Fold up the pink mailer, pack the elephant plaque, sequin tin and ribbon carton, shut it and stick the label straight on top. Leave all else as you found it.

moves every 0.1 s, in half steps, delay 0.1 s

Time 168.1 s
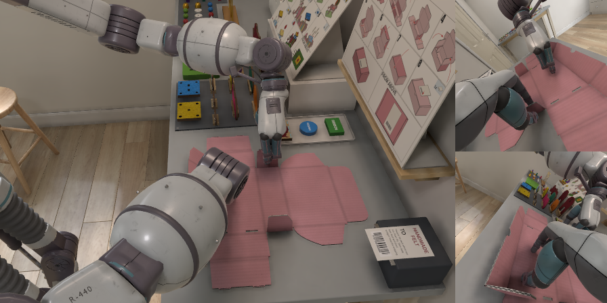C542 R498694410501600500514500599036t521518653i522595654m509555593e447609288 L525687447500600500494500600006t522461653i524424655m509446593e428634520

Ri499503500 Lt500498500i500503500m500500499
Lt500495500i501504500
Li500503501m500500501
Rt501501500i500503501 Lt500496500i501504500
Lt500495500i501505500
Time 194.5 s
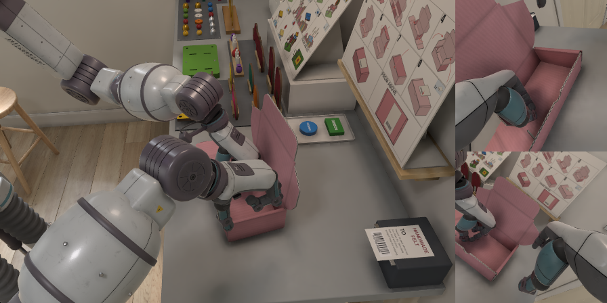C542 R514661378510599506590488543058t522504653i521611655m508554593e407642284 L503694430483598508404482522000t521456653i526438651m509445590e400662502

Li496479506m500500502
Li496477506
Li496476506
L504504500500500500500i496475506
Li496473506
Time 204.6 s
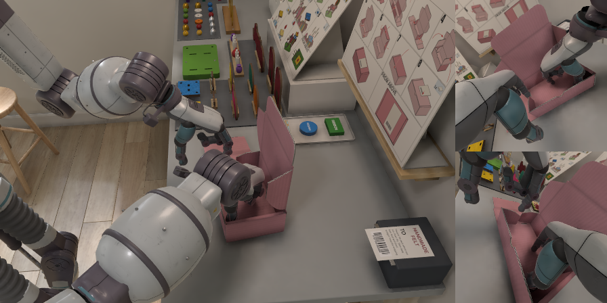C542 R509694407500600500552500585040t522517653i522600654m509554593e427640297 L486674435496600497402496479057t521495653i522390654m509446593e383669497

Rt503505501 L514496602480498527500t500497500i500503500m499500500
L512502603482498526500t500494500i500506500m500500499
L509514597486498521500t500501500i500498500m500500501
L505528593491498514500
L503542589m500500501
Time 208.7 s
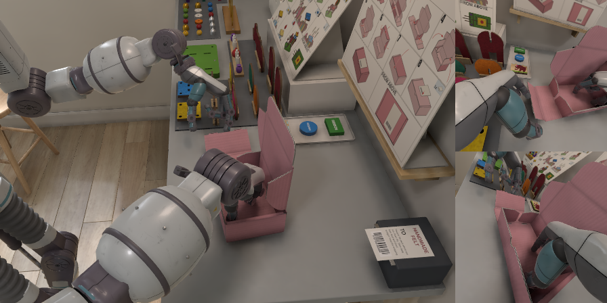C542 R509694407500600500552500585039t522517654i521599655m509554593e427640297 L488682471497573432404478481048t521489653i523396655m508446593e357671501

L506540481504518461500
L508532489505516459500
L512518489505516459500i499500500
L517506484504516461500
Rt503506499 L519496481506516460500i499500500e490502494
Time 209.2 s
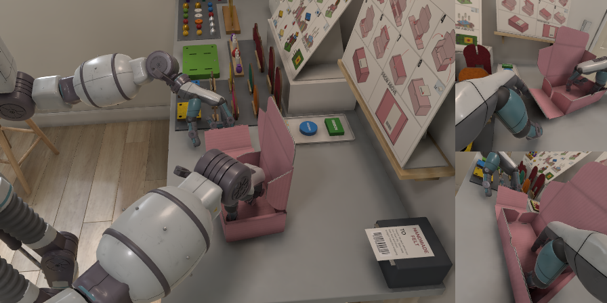C542 R509694407500600500552500585039t522517654i521600655m509554593e427640296 L490689467514574435401515496049t521489653i523395655m508446593e346672498

L520496478505512459500i499499500e490504485
L516498471505506459500e482508471
L515496465505498459500e477510453
L513498461505490468500e473510442
Rt503507501 L514496458506484478500i500498500e474506452
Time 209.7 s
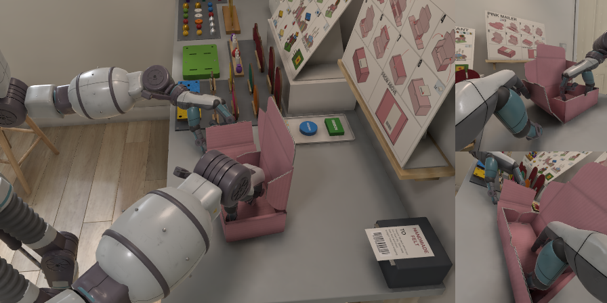C542 R509694407501600501552499585040t523516653i521599655m509554593e426640296 L495686459541568439415553502048t521489654i522395655m508446593e341674489

L515490456511486492500e488504477
L515486456516492505500e506504490
L516482457524498510500e522504495
L517480456530504513500e538504502
Ri500499500 L517486456534508516500e551504506
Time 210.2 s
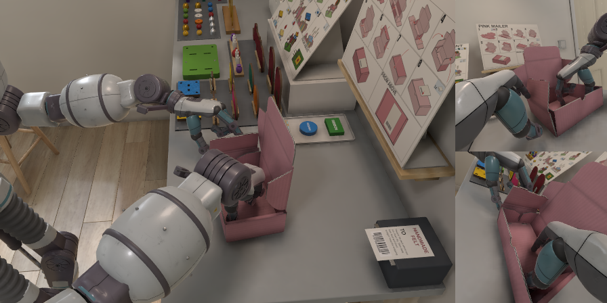C542 R510694407500600500552500585040t523516653i522599655m509554593e427640296 L498682448543578454414551507049t521489654i521394655m508446593e343675485

L518492458536508519500e563502516
L519500463537508526500e576498523
L518510470537506530500i501501500e585498511
L516516475533506532500e587500496
L515524481532504535500i501502500
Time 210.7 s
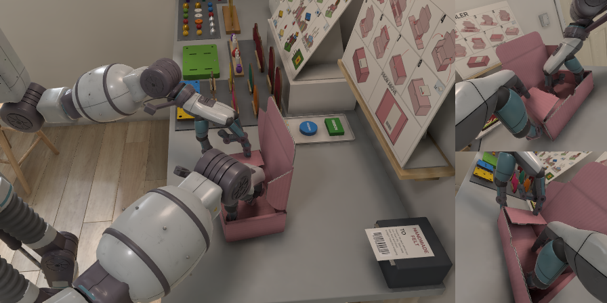C542 R509694407500600500552500585040t522516653i521599654m509554593e427640297 L501681441525594478407530523050t521489654i521393654m508446593e358675488

L516526487531500536500e593492500
L516524491527496533500e592482523
L511520499517498523500t501499500m500500499e561484524
Lm500500498e524492510
L503508501502500504500
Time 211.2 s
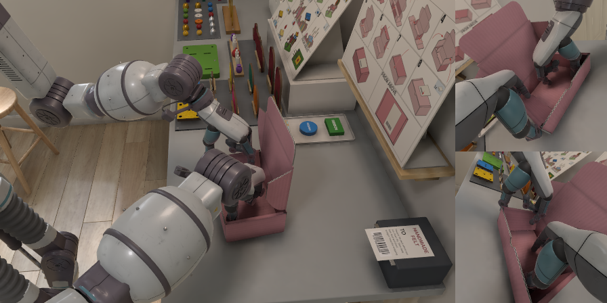C542 R510694407500600500552500585040t522516653i521599654m509554593e427640297 L502686439501600500404501526050t520490653i522393655m508446592e380672490

hold
hold
L506506503499514503500t501497500i500504500
L508506507500532504500t502488500i501513500m500500498
L510506510501538506500t502478498i502523499m500500496
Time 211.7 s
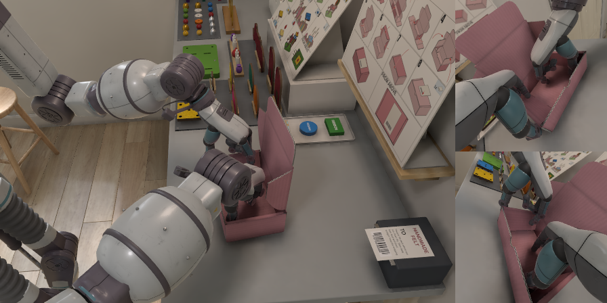C542 R509694407500600500552500585039t522517653i521600655m509554593e427640297 L502686440500600501406500534048t521488653i522394654m508446591e381671491

L509508513501538506500t502475497i502526497
L507506510502538508500t501479496i502523496m500500496
L507506508504538507500t499510501i497494500m500500506
L505506504505536509500t499518503i497487502
L504508503506532511500t499514503i497488502m500500503
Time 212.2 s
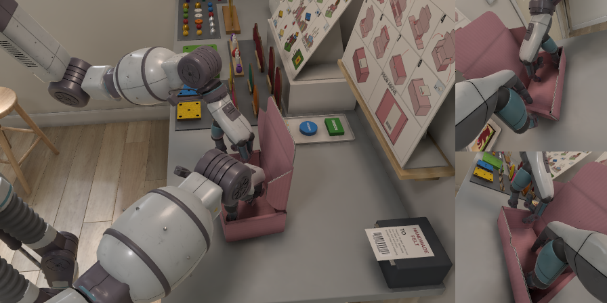C542 R509694407500600500552500585040t522517653i521599654m509554593e427640297 L502686442496600505426493567028t522475653i522408654m509446592e392664505

L504510500507532510500t500502501i498495501m500500501
L505510497507534510500t500495500i499499500
L505510497509534509500t501489498i501508499m500500501
L505510497512536509500m500500498
L503514494515538510500t500494499m500500497
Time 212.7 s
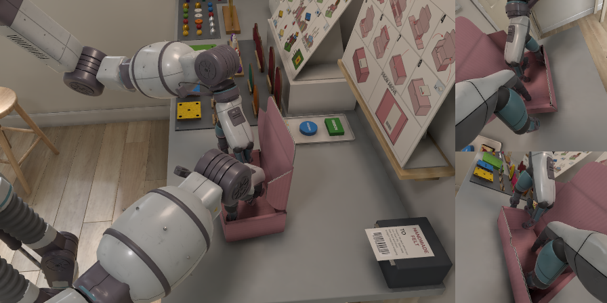C542 R509694407500600500552500585040t522516653i521599654m509554593e427640297 L502688442492598517451481585024t522470652i521406655m509446592e403658509

L505514493516538509500t500497500i501505500m500500497
L505514493516538509500i501504500m500500498
L503514494515534508500t500497500i501504500m500500498
L504510495510522506500t500497500i501504500
L504506500t499497500i500504500
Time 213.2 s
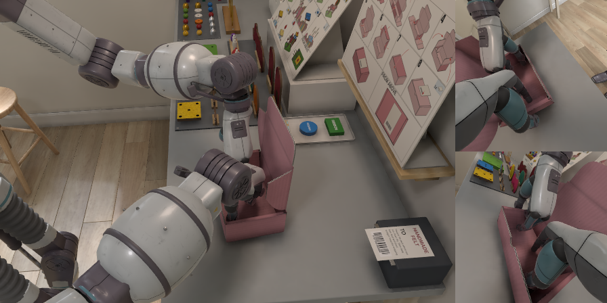C542 R510694407500600500552500585040t522516653i521599654m509554593e427640297 L503690440494594532481467592017t522466652i523412654m509446588e415652508

L504504503t500497500i500504500
Lt500497499i500505499
Ri501499501 Lt500497500i501505499
Li501505499
hold
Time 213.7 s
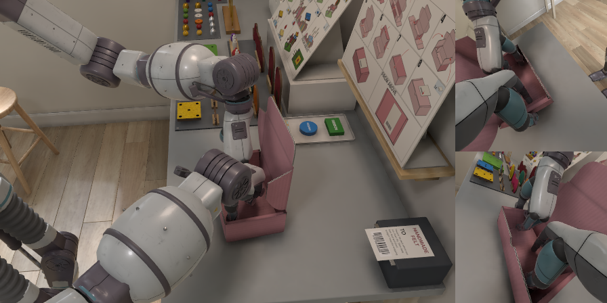C542 R510694407500600500552500585040t523516653i521599655m509554593e427640297 L502690440493594532481467592012t522462652i523414654m509446588e415652508

L504504503497500499500t500498500i500505500
Ri500499500 L503502505485500497500
L503500510469500494500t500498499i501505499e457518514
L502500512462500493500t500496499i501507499
L502500512461500491500i501506499
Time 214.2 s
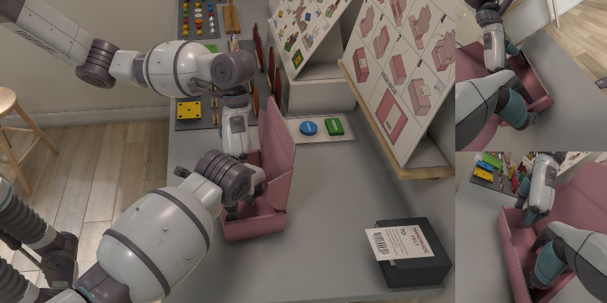C542 R510694407500600500552499585040t523516653i521599655m509554593e427640296 L502689441497599515480485597008t522460652i523416654m509446588e407655510

L501500511461500491500t500498500
L502502512461500491500t500498500
Ri500499500 L502502512459500492500t500497500i501505499
L502502512459500492500t500496499i501507498
L502504512462500493500t500496499i501508498m500500499
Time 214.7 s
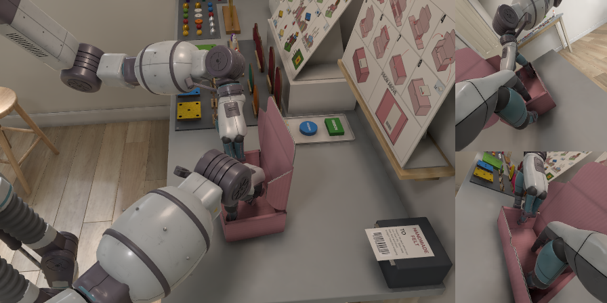C542 R510694407500600500552500585040t522516653i521599655m509554593e427640297 L502688442505598479481522596005t522457652i523418654m509446588e395660512

L503504510465500494500t500495498i501509498
L504504507477500494500m500500499
Lt501494499i501509498m500500499
Rt503507500 Lt501494499i501510498m500499498
Lt501493498i501510497
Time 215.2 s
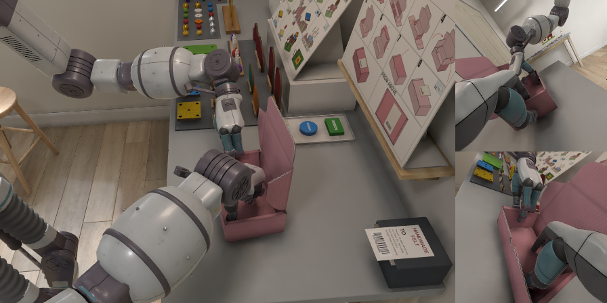C542 R510694407500600500552500585040t523516653i521599655m509554593e427640297 L502688443509592463482538591002t522456652i524421654m509446586e390662510

L504504500501500502500t501491497i502512497
L505510497512500505500t501489497i502513497m500500499
L504516495524500507500i502514496m500500498
L506522494531500506500t501488497i502515496e522492504
Ri501499500 L506530494531500506500t501487496m500500498
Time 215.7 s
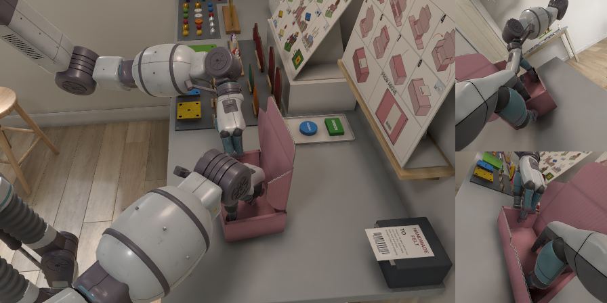C542 R509694407500600500552500585039t522517653i521599655m509554593e427640297 L502689442506597476481525595001t522455652i524421654m509445583e394660512

L504536495527500508500t501486495i503516495m500500498
L504540495523500508500
L505544497519500506500t501485495i503519495m500500498
Ri501497500 L504548498516500505500
L504546500516500505500t502483494i503520494m500499498
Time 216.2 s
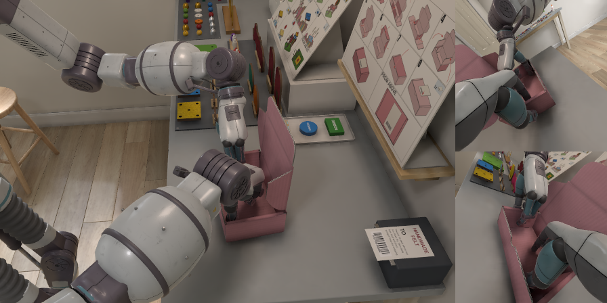C542 R509694407500600500552500585039t522518653i521600654m509554593e427640297 L502690442503600492480508598003t522456652i524420654m509445581e399658512

Rt504505500 L504546500516500505500
L504548503512500505500
Ri502496500 L503546505507500505500
Rt504504501i502495500
hold
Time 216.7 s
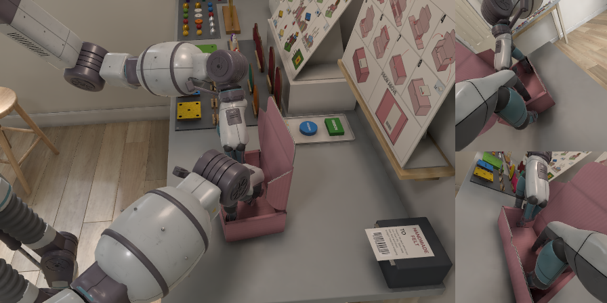C542 R509694407500600500553500585039t522518653i521601654m509554593e427640297 L503691441501600499479502598005t522458652i524421653m509444579e401657511

L501544506504500503500t502478493i503522494
Ri502494500 L502534508494500501500t502476492i503524493
L501524511486502499500t502481494i503518495
Rt504504500 L501514511481502499500t501494498i501507498
L503504510481500499500t501501500i501502499
